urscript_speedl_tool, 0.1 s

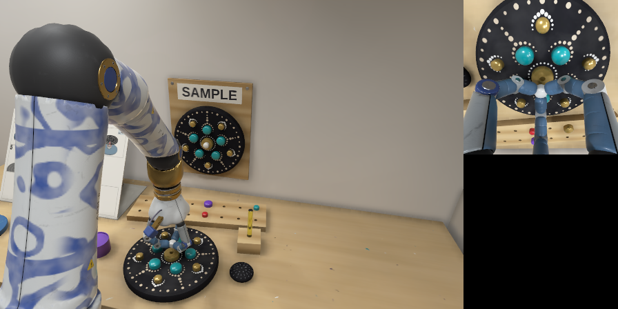R -135 522 562, 0 100 0, -72 0 69, 13, tips 0 -14 131, 13 7 132, -12 7 131. Base. Camera 1377, 1 44 90, 100 -1 0

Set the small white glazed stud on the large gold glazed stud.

speedl(in_tool([0.010, 0.000, 0.007, 0.00, 0.00, 0.00]), a=5)
rq_move(255)
set_thumb([0.000, 0.000, 0.000])
set_index([0.000, 0.000, 0.000])
set_middle([0.000, 0.000, 0.000])
set_base([0.000, 0.000, 0.00])
